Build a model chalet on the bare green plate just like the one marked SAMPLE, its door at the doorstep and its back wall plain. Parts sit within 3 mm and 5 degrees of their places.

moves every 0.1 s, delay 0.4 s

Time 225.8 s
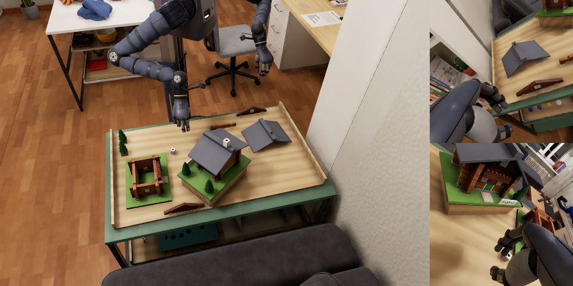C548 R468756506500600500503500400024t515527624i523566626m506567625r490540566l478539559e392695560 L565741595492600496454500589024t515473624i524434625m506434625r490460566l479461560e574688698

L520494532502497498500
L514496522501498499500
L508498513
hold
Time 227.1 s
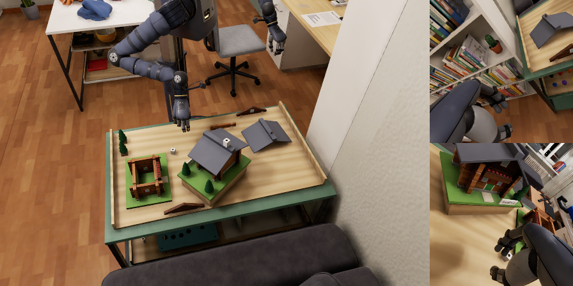C548 R469756506500600500504500400024t515527624i523566626m506567625r490540566l478539559e393697559 L587733629500600500444500583024t515473624i524434625m506434625r490460566l479461560e563666727

R547519533498494498500e535527507
R542520535496495495500e527521516
R534519532497496495500e521515517
R527517526498497496500 L500500500
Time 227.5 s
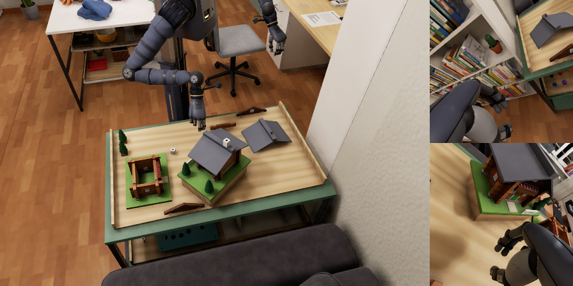C548 R488759511494600505511506401024t515527624i523566626m506567625r490540566l478539559e408712550 L587733628500600500444500583024t515473624i524434625m506434625r490460566l479461560e563666727

R518513518499498498500
R512509512
R506505506
hold
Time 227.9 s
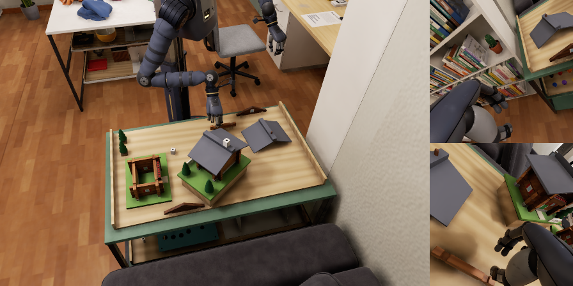C548 R507768525498600501519501402024t515527624i523566626m506567625r490540566l478539559e422722555 L587733629500600500444500583024t515473624i524434625m506434625r490460566l479461560e563666727

hold
hold
hold
hold
